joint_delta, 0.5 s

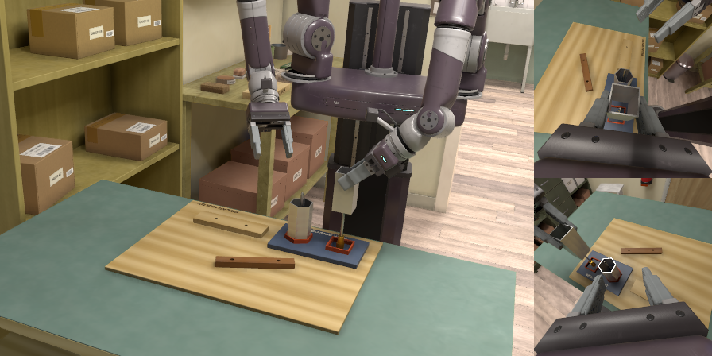R joints 46 0 68 124 117 52 -15, 306 -218 1065, 67 32 -67, 44 -90 1, 66. L joints -11 28 44 90 75 48 22, 379 -34 1051, -12 -71 -69, -98 18 -1, 47. Torso joints 878. Camera 1643 23 1544, -91 -17 -37, -21 98 6

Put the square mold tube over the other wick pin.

R501500500500499500499500 L501615536406553486423491
